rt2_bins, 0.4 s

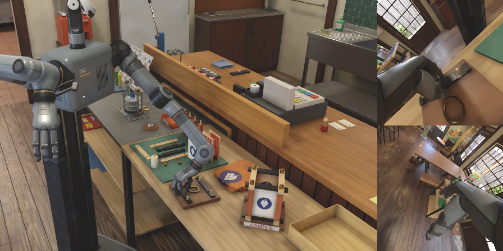R 417 -503 554, 0 0 -100, 64 -77 0, 96, tips 17 -13 122, 29 106 123, 6 107 125, -18 107 121. L 504 122 43, 0 -1 -100, 63 77 0, 31, tips 16 -23 124, 26 -70 125, 6 -70 125, -13 -40 64. Base. Camera 1273 -1203 1149, -44 78 -45, 87 50 2

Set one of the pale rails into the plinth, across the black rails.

0 128 128 128 128 128 128 0 128 128 128 128 128 128 128 128 128 128 128 128 112 136 167 127 129 129 171 128 128 128 128 128 128 128 128 128 128 128 129 128 128 128
